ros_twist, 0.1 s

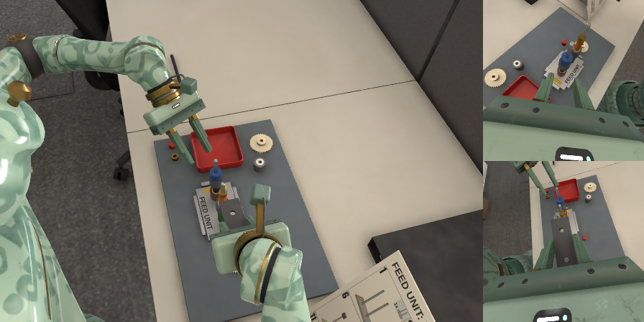R 473 -97 197, 23 67 -71, 95 -33 0, 35. L 521 113 134, 9 -71 -70, -99 -12 0, 37. Camera 264 -371 866, 35 46 -81, 82 -57 3

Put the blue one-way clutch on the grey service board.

right_twist: {linear: {x: 0.000, y: 0.000, z: 0.000}, angular: {x: 0.00, y: 0.00, z: 0.00}}
right_gripper: {position: 0.000}
left_twist: {linear: {x: 0.017, y: -0.125, z: -0.007}, angular: {x: 0.00, y: 0.00, z: 0.00}}
left_gripper: {position: 0.037}
